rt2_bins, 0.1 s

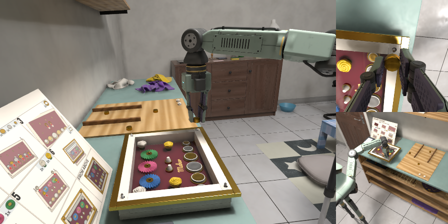R 811 -17 109, 0 0 -100, -100 -9 0, 23. Base. Camera 956 656 383, -7 -93 -35, -99 9 -5

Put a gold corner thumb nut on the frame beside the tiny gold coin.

0 128 130 126 128 128 128 254 128 128 128
